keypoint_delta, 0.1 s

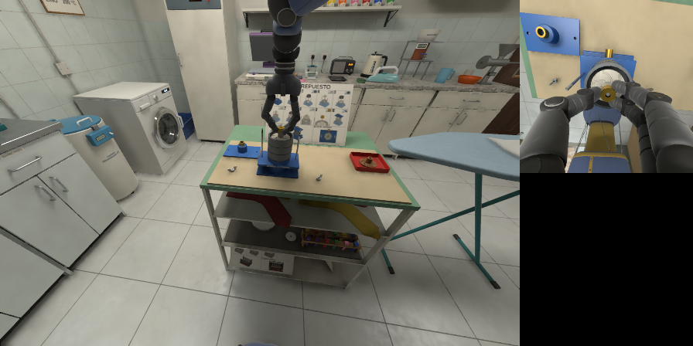R 75 270 596, 1 100 0, 99 -1 -11, 13, tips 0 -19 176, 15 18 177, -15 15 177. Base. Camera 465, 0 63 78, 100 0 0

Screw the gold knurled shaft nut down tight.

R502499501515501507484501492t500511496i500493498m500494498 B500500500
